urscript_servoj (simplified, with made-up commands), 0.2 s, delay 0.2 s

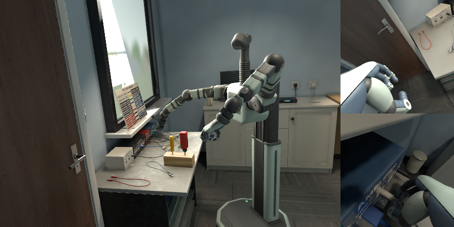R joints 90 42 6 42 27 -16 70, 501 -674 40, 48 -5 -88, -47 -86 -21, 0, tips 15 32 90, 16 47 92, 5 37 53, -8 37 47. L joints 169 34 -22 107 -7 -26 -39, 475 383 307, -3 -17 -99, -99 16 0, 13, tips 14 -21 91, 14 -58 92, 6 -37 62, -8 -34 56. Torso joints 733. Base. Camera 925 1384 739, -25 -93 -25, -96 28 -8
right: servoj([1.5788, 0.7408, 0.1130, 0.7328, 0.4727, -0.2851, 1.2287])
right: rq_move(255)
right: set_thumb([0.015, 0.032, 0.090])
right: set_index([0.016, 0.047, 0.092])
right: set_middle([0.005, 0.037, 0.053])
right: set_ring([-0.008, 0.037, 0.047])
left: servoj([2.9447, 0.5927, -0.3910, 1.8678, -0.1215, -0.4490, -0.6742])
left: rq_move(212)
left: set_thumb([0.014, -0.021, 0.091])
left: set_index([0.014, -0.058, 0.092])
left: set_middle([0.006, -0.037, 0.062])
left: set_ring([-0.008, -0.034, 0.056])
set_torso([0.733])
set_base([0.000, 0.000, 0.0000])

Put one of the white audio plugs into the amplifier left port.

right: servoj([1.6255, 0.7614, 0.1101, 0.8012, 0.4648, -0.2216, 1.2183])
right: set_thumb([0.015, 0.030, 0.090])
right: set_index([0.016, 0.048, 0.091])
right: set_middle([0.005, 0.037, 0.058])
right: set_ring([-0.008, 0.035, 0.052])
left: servoj([2.9480, 0.5924, -0.3933, 1.8711, -0.1216, -0.4478, -0.6753])
left: rq_move(211)
left: set_middle([0.006, -0.036, 0.062])
left: set_ring([-0.009, -0.034, 0.056])
set_base([0.001, 0.000, 0.0020])
